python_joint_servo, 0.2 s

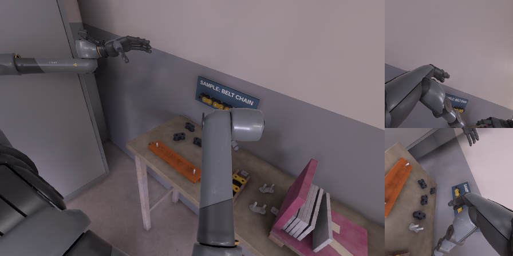R joints 8 59 5 122 66 -62 -33, 585 -326 193, 50 -15 -85, 55 82 18, 96, tips 17 -13 122, 29 106 123, 6 107 125, -13 40 67. L joints 46 73 -47 97 8 27 139, 628 126 365, -3 -98 -19, -92 10 -39, 96, tips 17 13 122, 29 -106 123, 6 -107 125, -18 -107 121. Torso joints 648. Base. Camera 92 -439 568, 71 36 -60, 52 -85 10
right.servo_j([0.142, 1.026, 0.088, 2.135, 1.149, -1.083, -0.580])
right.gripper.move(0.096)
right.move_thumb(0.017, -0.013, 0.122)
right.move_index(0.029, 0.106, 0.123)
right.move_middle(0.006, 0.107, 0.125)
right.move_ring(-0.013, 0.040, 0.067)
left.servo_j([0.795, 1.271, -0.827, 1.701, 0.144, 0.474, 2.423])
left.gripper.move(0.096)
left.move_thumb(0.017, 0.013, 0.122)
left.move_index(0.029, -0.106, 0.123)
left.move_middle(0.006, -0.107, 0.125)
left.move_ring(-0.018, -0.107, 0.121)
torso.move(0.648)
base.move(0.000, 0.000, 0.000)

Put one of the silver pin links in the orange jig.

right.servo_j([0.135, 1.026, 0.079, 2.120, 1.202, -1.095, -0.540])
right.move_index(0.029, 0.106, 0.124)
